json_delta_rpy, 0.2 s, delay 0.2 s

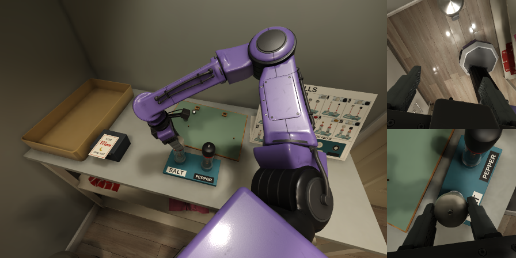R 427 -269 160, -15 -31 -94, -89 45 0, 49. L 364 434 458, 0 0 -100, 0 -100 0, 94. Base. Head -43 50. Camera 106 -53 681, 47 -45 -76, -69 -73 0

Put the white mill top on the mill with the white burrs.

{"right": {"grip": 0.69}}
